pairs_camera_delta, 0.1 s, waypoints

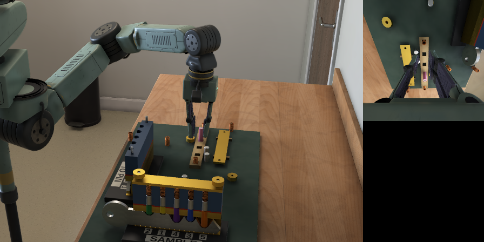R 46 22 1401, -2 90 44, -99 -9 14, 24. Base. Camera 744, 2 -90 -44

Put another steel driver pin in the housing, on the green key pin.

position x=+20 y=+12 z=+36 rotation rx=+0.0 ry=+2.5 rz=+0.6 | base forward=+0 left=+0 turn_left=+0.0
